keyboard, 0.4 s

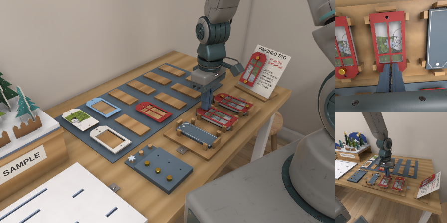R 116 452 673, 1 100 -1, -65 0 -76, 3. Base. Camera 496, 0 58 82, 100 -1 0

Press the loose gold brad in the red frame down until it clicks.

> f8 s1 z4
